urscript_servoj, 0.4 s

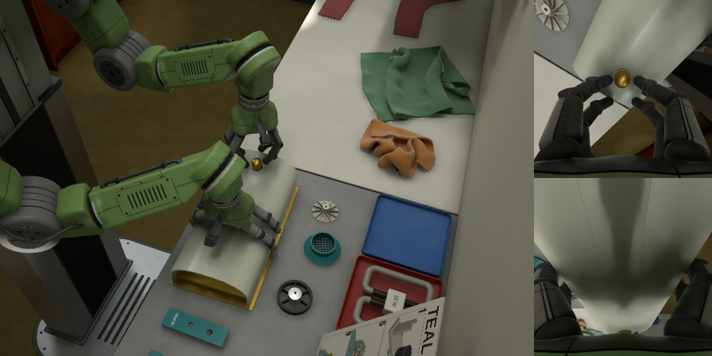R joints -31 -20 37 89 54 -122 -106, 364 30 825, 0 24 -97, -100 -1 0, 126, tips 19 -85 139, 18 84 139, -18 82 141, -18 -83 140. L joints -4 -35 49 102 114 156 153, 349 176 888, 0 -1 -100, -82 -58 1, 28, tips 18 22 147, 18 -22 147, -18 -22 146, -18 22 146. Torso joints 745. Base. Camera 612 -515 1704, -20 60 -77, 94 34 2
servoj([-0.5359, -0.3468, 0.6388, 1.5507, 0.9376, -2.1236, -1.8431]) # right
rq_move(0) # right
set_thumb([0.019, -0.085, 0.139]) # right
set_index([0.018, 0.084, 0.139]) # right
set_middle([-0.018, 0.082, 0.141]) # right
set_ring([-0.018, -0.083, 0.140]) # right
servoj([-0.0747, -0.6144, 0.8605, 1.7746, 1.9836, 2.7202, 2.6705]) # left
rq_move(199) # left
set_thumb([0.018, 0.022, 0.147]) # left
set_index([0.018, -0.022, 0.147]) # left
set_middle([-0.018, -0.022, 0.146]) # left
set_ring([-0.018, 0.022, 0.146]) # left
set_torso([0.745])
set_base([0.000, 0.000, 0.0000])

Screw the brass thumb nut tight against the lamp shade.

servoj([-0.5358, -0.3463, 0.6365, 1.5500, 0.9355, -2.1204, -1.8450]) # right
set_thumb([0.018, -0.059, 0.148]) # right
set_index([0.019, 0.039, 0.149]) # right
set_middle([-0.017, 0.013, 0.146]) # right
set_ring([-0.018, -0.007, 0.143]) # right
servoj([-0.0747, -0.6127, 0.8637, 1.7682, 1.9834, 2.7208, 2.6614]) # left
rq_move(221) # left
set_thumb([0.018, 0.016, 0.147]) # left
set_index([0.018, -0.016, 0.147]) # left
set_middle([-0.018, -0.018, 0.146]) # left
set_ring([-0.018, 0.017, 0.146]) # left
